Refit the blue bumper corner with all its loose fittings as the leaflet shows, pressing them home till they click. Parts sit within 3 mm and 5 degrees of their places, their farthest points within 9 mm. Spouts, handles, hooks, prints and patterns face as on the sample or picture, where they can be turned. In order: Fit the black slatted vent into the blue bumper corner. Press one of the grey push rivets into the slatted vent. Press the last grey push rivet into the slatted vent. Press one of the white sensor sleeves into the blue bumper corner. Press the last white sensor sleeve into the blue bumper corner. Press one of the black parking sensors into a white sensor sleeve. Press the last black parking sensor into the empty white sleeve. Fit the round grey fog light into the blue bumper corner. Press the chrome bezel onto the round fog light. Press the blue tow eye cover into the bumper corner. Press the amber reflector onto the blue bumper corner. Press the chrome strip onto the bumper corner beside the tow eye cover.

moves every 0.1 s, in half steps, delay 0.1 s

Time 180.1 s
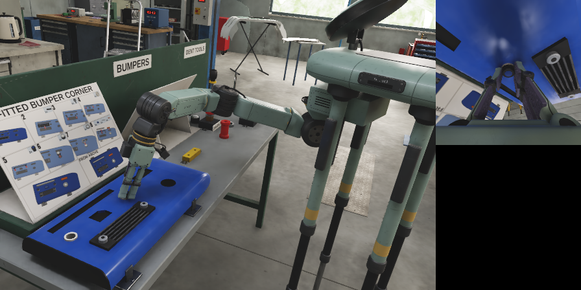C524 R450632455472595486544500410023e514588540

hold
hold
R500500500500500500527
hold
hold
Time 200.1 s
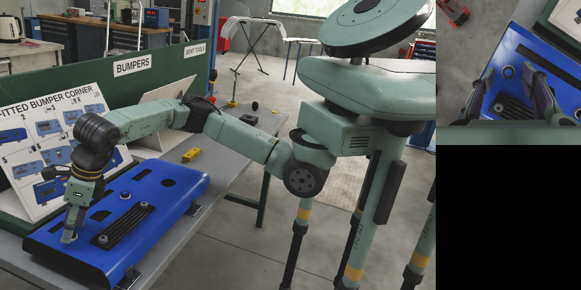C524 R429630409472596497489500599053e492583488

R502424501492508503500
R504408502487512505500
R506394500484518506500
R511388500482520506500e511474500
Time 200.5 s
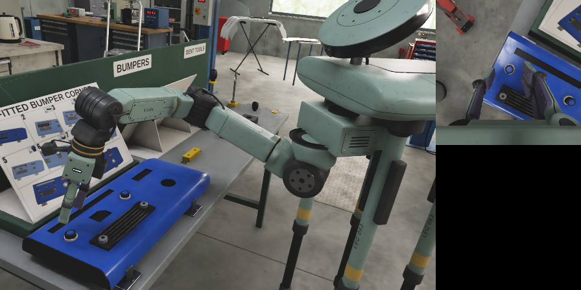C524 R430614409469595493494505600053e494577488

R513392501486520503500e505484493
R513396505490520498500e509472484
R514406504494516498500e512460477
R512418503496512498500
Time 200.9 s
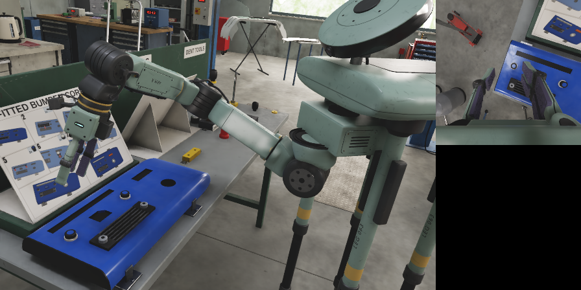C524 R432591409466593488509515598053e497571487

R506446502498508499500
hold
R500496500
hold
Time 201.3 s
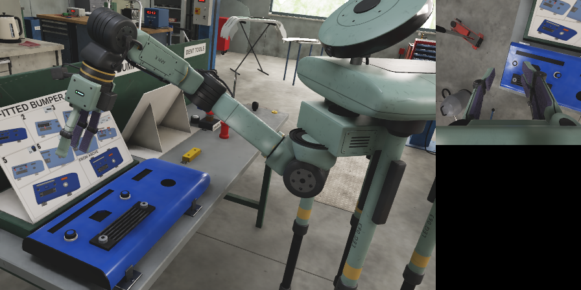C524 R434579410466593488515517597053e499564483

hold
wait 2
B500497495
B500493488
B500488479
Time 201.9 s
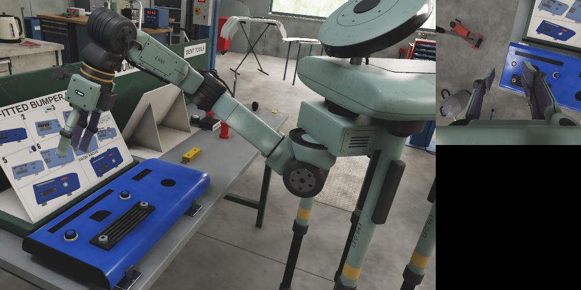C524 R433579412466593489516517597053e499564484

B501483470
B501478461
B500474453
B500470447
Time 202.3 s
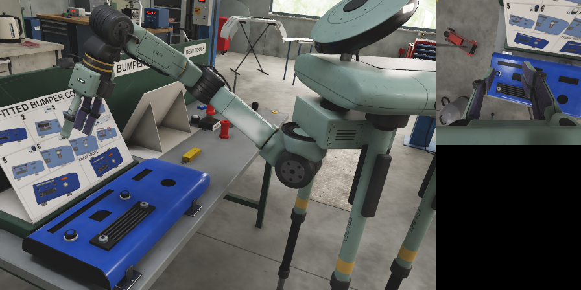C524 R426579438465593493525517595053e498564501

B500467441
B499463434
B499461430
B499459427
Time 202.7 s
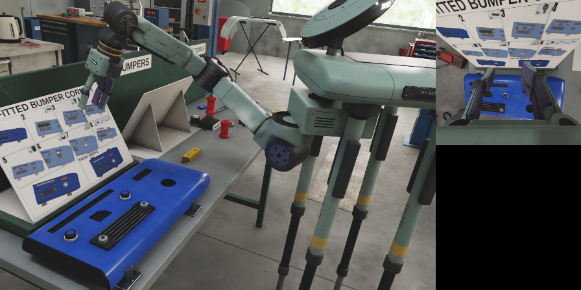C524 R419579490464593499542517589053e501564536

B499458424
B499455420
B499455420
B499455420
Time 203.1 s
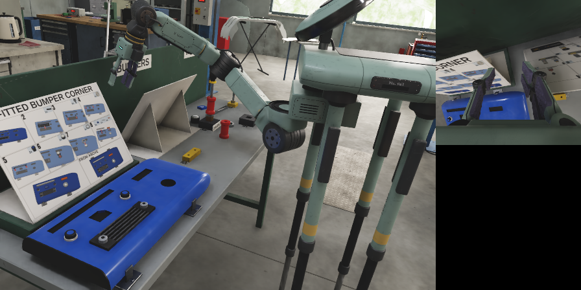C524 R425579554465593507561517577053e515565580

B499457422
B499458424
B499460428
B499462433
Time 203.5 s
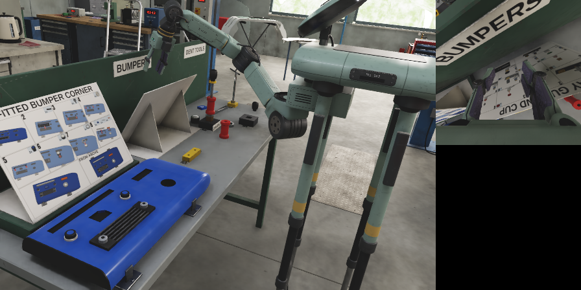C524 R444579616467593514577517562053e538565621

B500466439
B500469445
B500473451
B500477458
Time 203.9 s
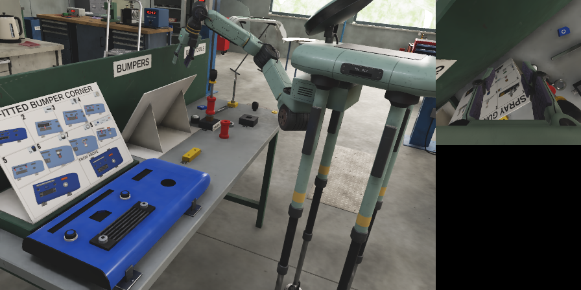C524 R469579659470593520586517547053e564565649

B500482467
R497500497 B501486476
B501491484
hold
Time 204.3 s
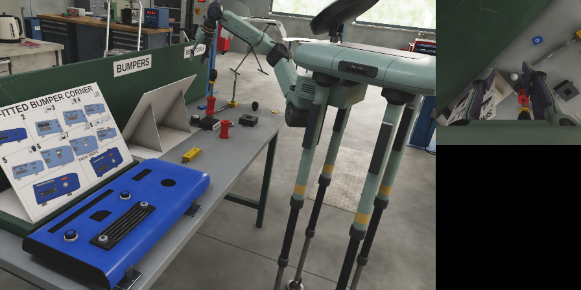C524 R484579680472593522590518539053e580565663

hold
hold
hold
hold
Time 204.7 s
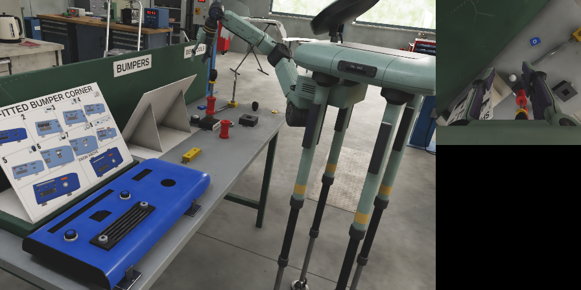C524 R485579681472593523591517539053e582565664

hold
hold
R486526507497508501500
R470554514494516504500
R460582513492528510500
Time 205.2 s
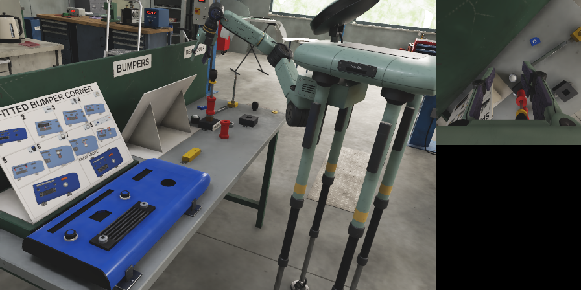C524 R484580681473593523591518536053e581565665

R461598510490538513500
R473608497486544514500
R486612486480548511500
R505598474471544501500
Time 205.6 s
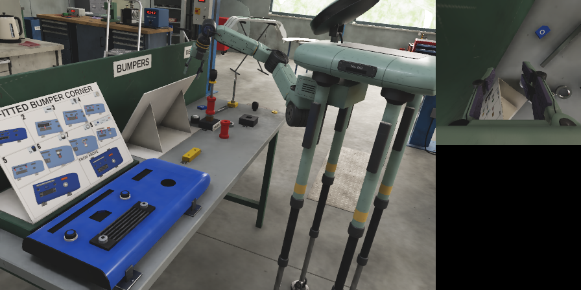C524 R477601683471593523596527510053e579574669

R518586466463540491500
R526572463457534484500
R531562461456528480500
R535558458461526479500
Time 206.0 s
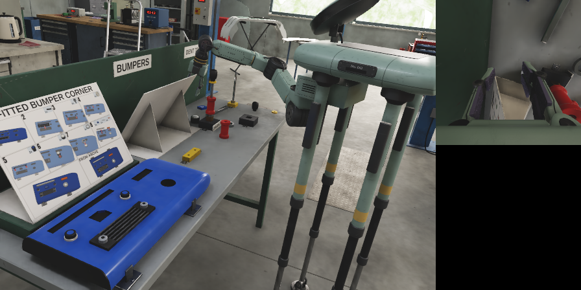C524 R480620676480598506595521475053e579583672

R536558456466524482500e502544512
R528556464478518486500
R516546476492510494500
R507526488
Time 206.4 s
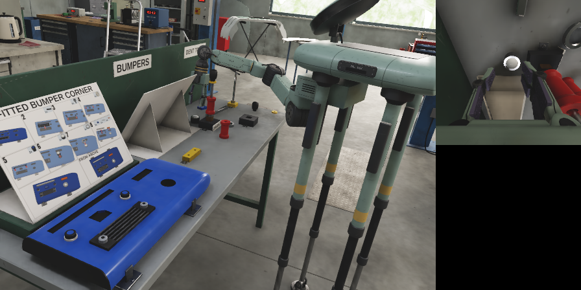C524 R486632668492599485590501457053e579591674

R502508494
hold
hold
R498516499
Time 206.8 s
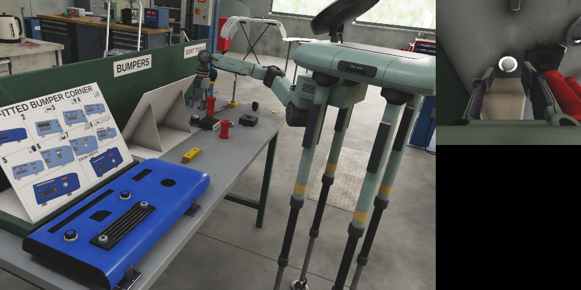C524 R487635666492599485589500455053e581593675

R495530496498500499500
R496542494
R496542494
R498534495
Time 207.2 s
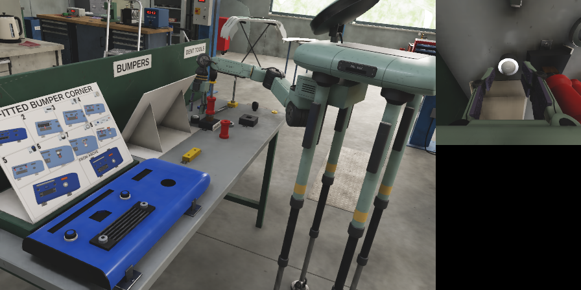C524 R487641666493598484589499455053e580596675

R497524497
R498512499
hold
hold
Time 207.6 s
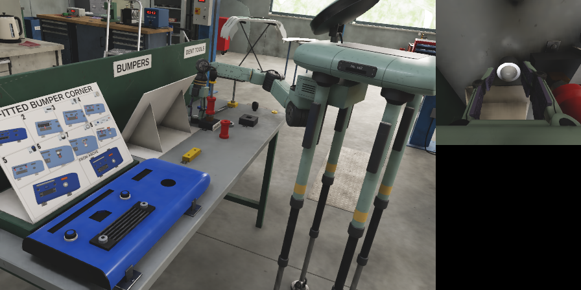C524 R486646665493598484589500455053e580598675

hold
R500500500500500500483
hold
hold
hold
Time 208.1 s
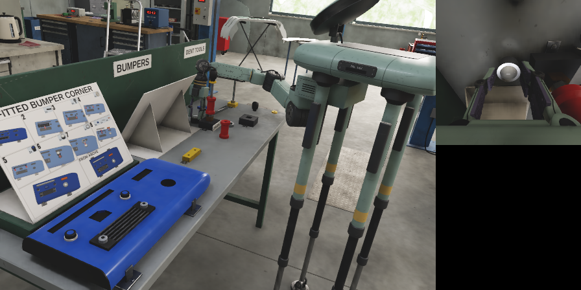C524 R486646665492598484589500455045e580598675

hold
hold
hold
hold
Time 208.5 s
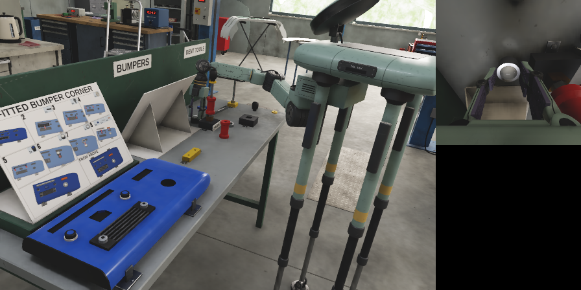C524 R486646665493598484589500455044e580598675

R498490504500498500500
R497476512502496501500
R494460526507488505500
R485450541515476511500
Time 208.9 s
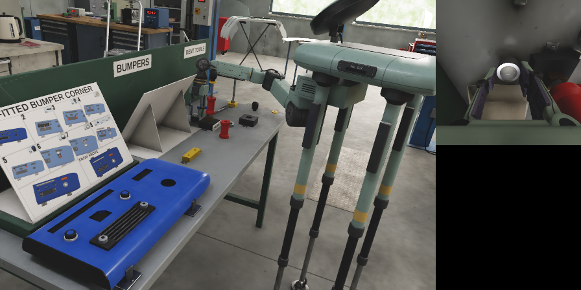C524 R486643667492599485591500458044e580597675

R480448548526468515500
R476446546535464519500
R477444540540462519500
R475442535542462518500
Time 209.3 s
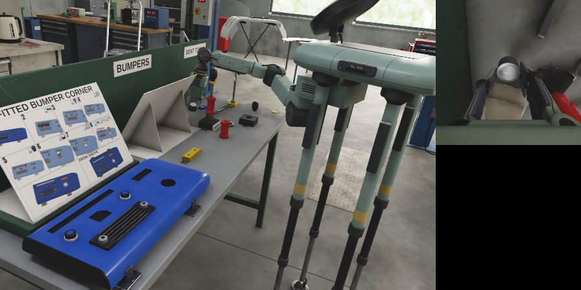C524 R481632676483598502597517482044e580591674

R472440530540458513500
R471436523536454507500
R471432512529452499500
R474430500522448494500
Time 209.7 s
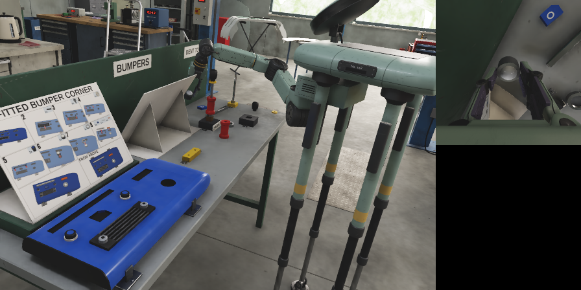C524 R476619682472594521595524519044e581583672

R473428491519444491500
R475430481517444490500
R475434472517444490500
R478438465518444488500
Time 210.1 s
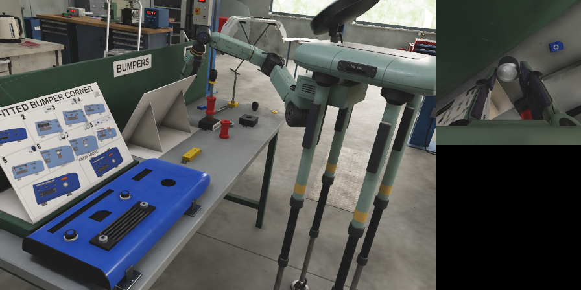C524 R470604679469593522581513558044e575577669

R480440459515444489500
R482442456515444489500
R482444449515444489500
R485446444517444490500
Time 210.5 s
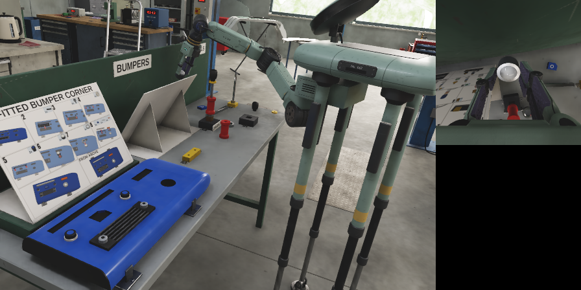C524 R466591670469593520550498586044e569570664

R486448440516444492500
R486448436515444491500
R484446428515444491500e467482471
R486446425512446492500
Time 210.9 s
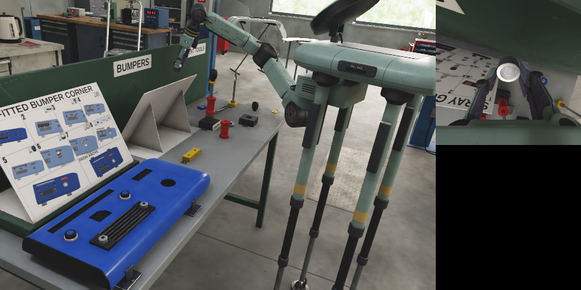C524 R463580657467593517511485598044e563565658

R487450423511450494500
R490454426510458496500
R494468448508472497500
R497486475
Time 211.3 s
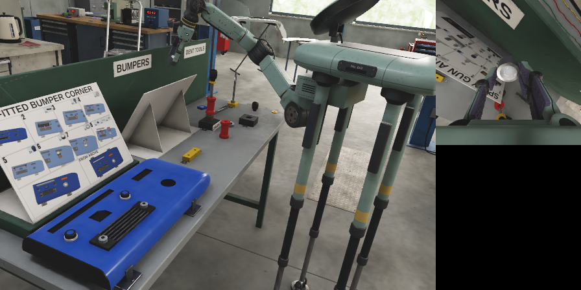C524 R460570641466593514477477595044e557560651

hold
hold
hold
B499499504
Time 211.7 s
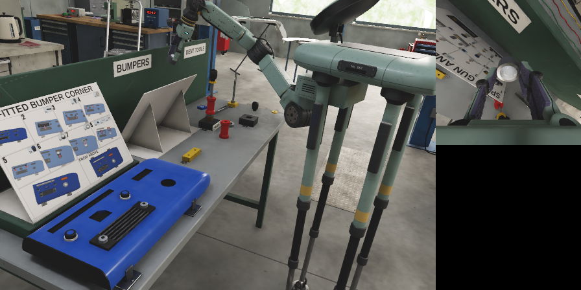C524 R460569640466593513474477594044e555559650

B494495516
B488488534
B483482550
B481479560
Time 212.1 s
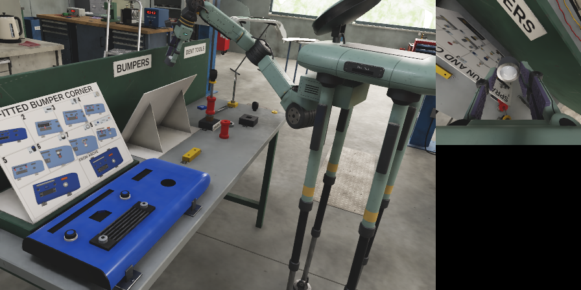C524 R459569628465593511468477592044e554560646

B479478564
B479478564
B481480557
B486484544
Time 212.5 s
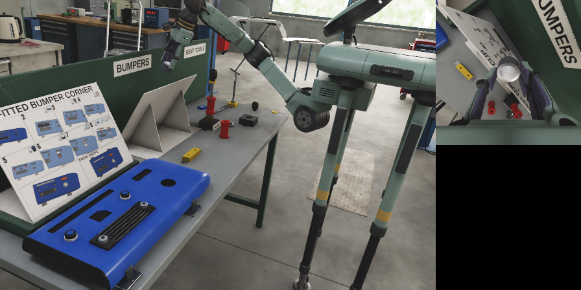C524 R460569594464593505452477584044e550559630

B491490527
hold
hold
hold
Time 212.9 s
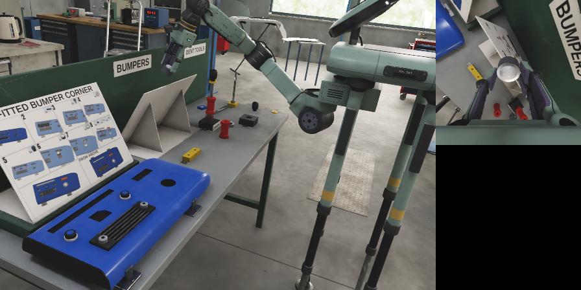C524 R463569583463593502446477581044e550559622

hold
hold
hold
hold
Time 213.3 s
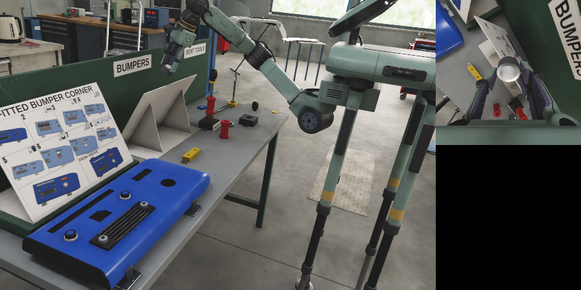C524 R462569583463593502446477581044e550559622

R502500468504486500500
R507502436509470499500
R510506409511456500500
R510510402511448500500
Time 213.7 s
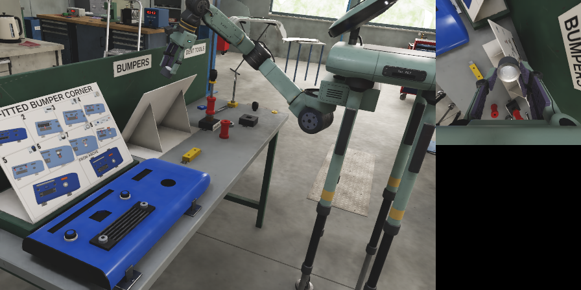C524 R463569574464593501435474572044e549559620

R512514405513444501500
R512518410514442502500
R511518416514444502500
R510520420514444502500
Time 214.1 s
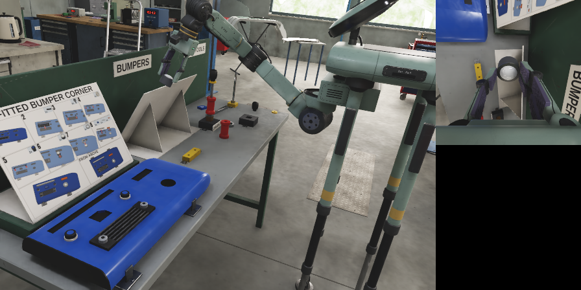C524 R465573555464593496413468537044e544560614

R510520424514444502500
R509522426516442504500
R510522428516444504500
R510524428516444504500
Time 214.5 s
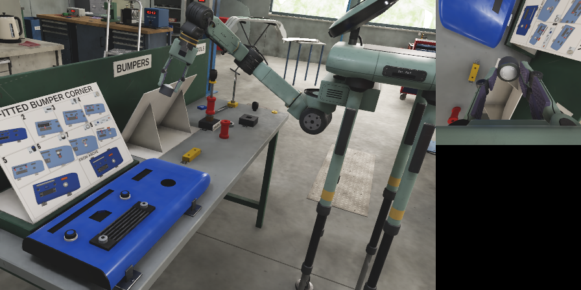C524 R467577538464593491407464494044e539562607

R510526430515444506500
R508526434515444506500
R510526435515444506500
R510528435517444507500
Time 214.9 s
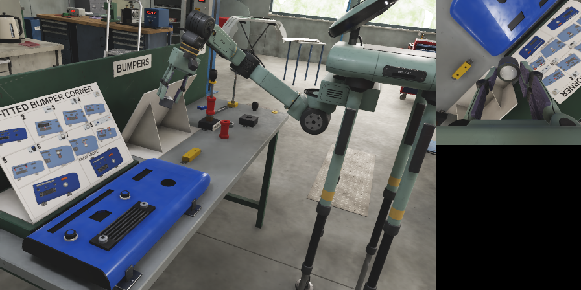C524 R469583524465593487420464453044e535565600

R510532435516444509500
R510534435516444509500
R510536435514444508500
R510538435514442508500
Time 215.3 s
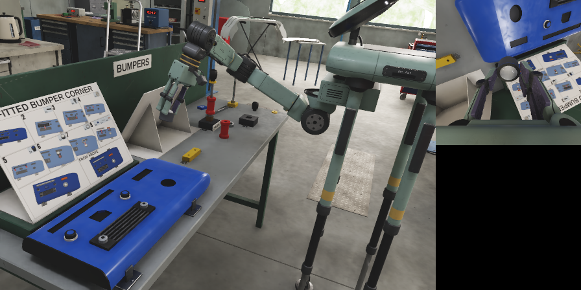C524 R471590509466593484448468421044e531568594

R509540437516444509500e481528462
R510544435517444507500
R509548437518444503500
R510554439522444500500
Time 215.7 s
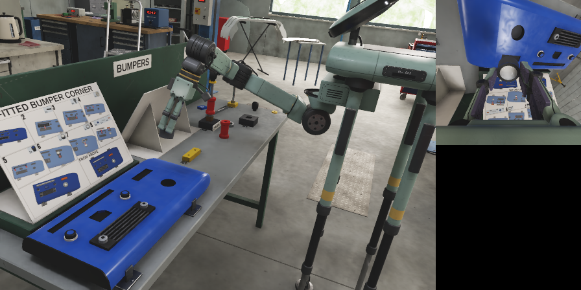C524 R473599496468593482487477404044e528574585

R509560441524446495500
R511564444525450491500
R510572450524452490500
R509576458519454491500
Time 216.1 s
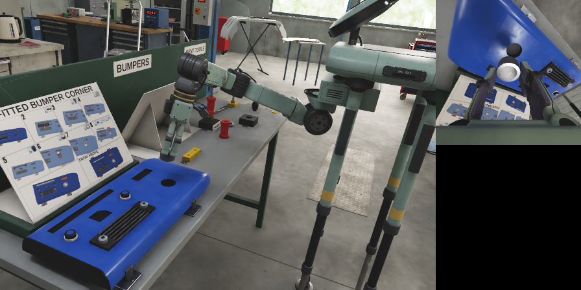C524 R475612483479597488524494403044e526579571

R505568474511468494500
R502554486505480498500
R502530494
hold
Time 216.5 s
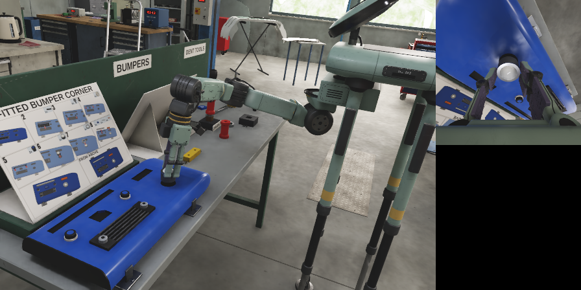C524 R476625478485599492544500410044e525585562

hold
hold
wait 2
R497498501
hold
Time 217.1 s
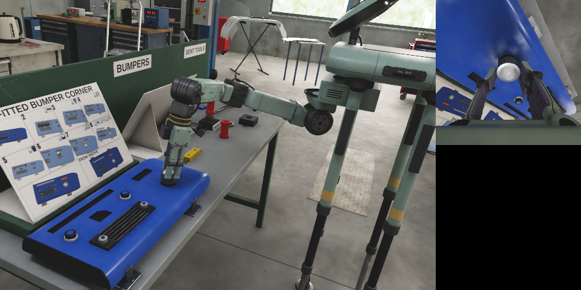C524 R477626478485599492544499410044e524586562

hold
hold
hold
R502502501501500503500
R502506501
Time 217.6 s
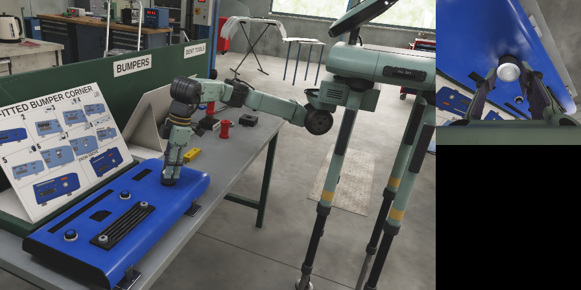C524 R476626478485599492544499410044e524586562

R502510501500500500500
R500512500
R500512500
R500510500
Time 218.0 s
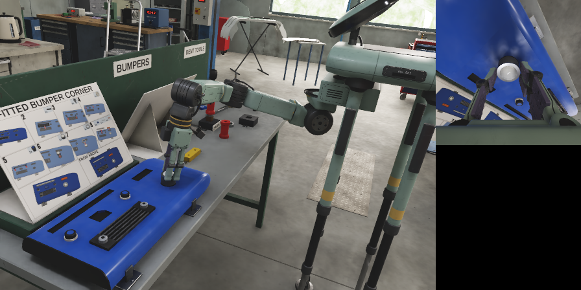C524 R476627479484598492544500410044e524587563

R500510500
R500512500
R500512500
R500510500
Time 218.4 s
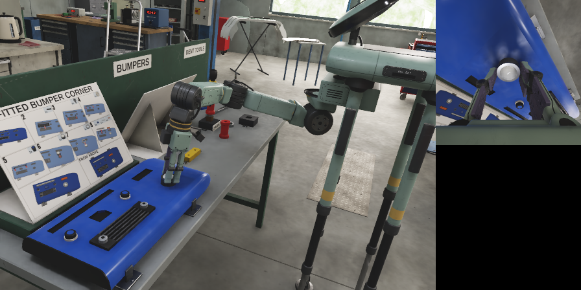C524 R476630479484598492544500410044e524588564

R500510500
R500512500
R500512500
hold
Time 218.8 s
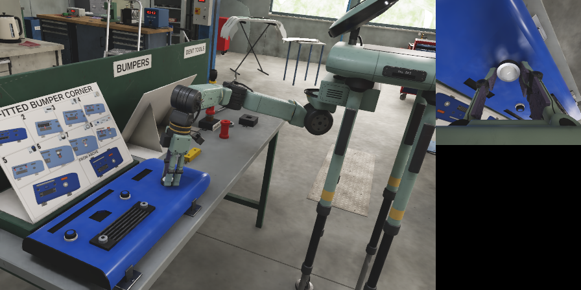C524 R476632479484598492544500410044e523589564

hold
R500500500500500500500
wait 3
R500502500500500500540
R500504500502500501540
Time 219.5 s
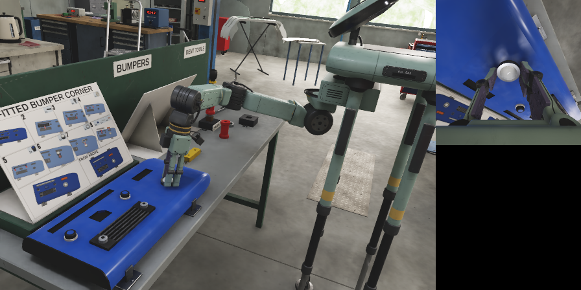C524 R476633479485598492544499410044e523589564

R500506500502500501540
R501506498500500500538
hold
hold
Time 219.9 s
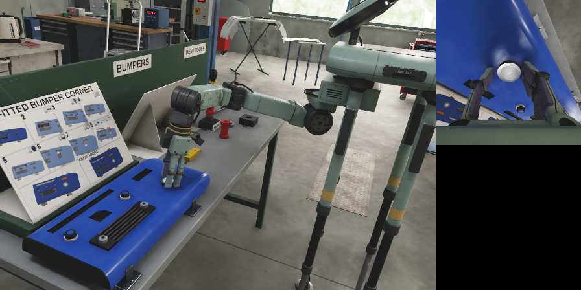C524 R476633479484598492544500410063e523590564

hold
hold
hold
hold
R500496500
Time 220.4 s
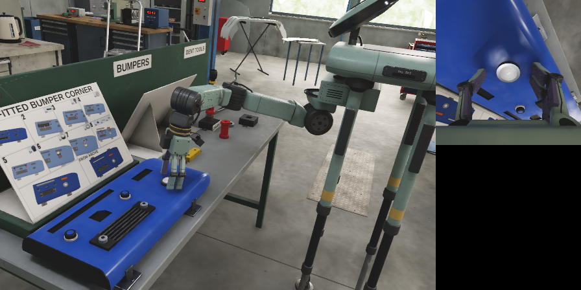C524 R476633478484598492544500410086e523590564

R500480500
R502466505
R511462526497508501500
R517466553494518504500
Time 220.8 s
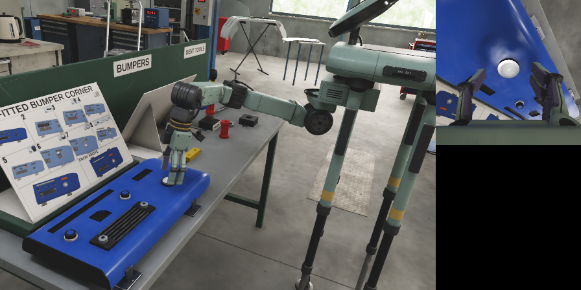C524 R477629479484598492544499410086e524588564

R523464579485530509500
R532462594478540512500
R539462609476550512500
R540464612477554508500
